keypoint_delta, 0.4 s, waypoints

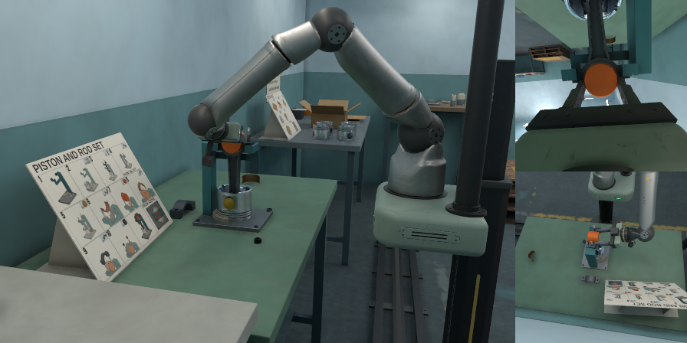R -73 238 1342, 24 37 90, -97 0 26, 61. Camera 1269, 0 24 97, 100 -1 0

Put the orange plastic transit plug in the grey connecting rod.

R500500500515500496486500504
